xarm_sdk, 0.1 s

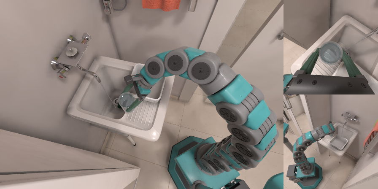R 449 307 894, 10 61 -78, 99 -15 0, 70. Camera 177 336 1466, 42 -16 -89, -47 -88 -6
arm.set_servo_cartesian([449.4, 307.3, 893.6, 179.7, -38.5, 81.4])
arm.set_gripper_position(744)

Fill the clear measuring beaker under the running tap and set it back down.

arm.set_servo_cartesian([436.1, 288.9, 889.0, 179.6, -37.9, 74.4])
arm.set_gripper_position(721)
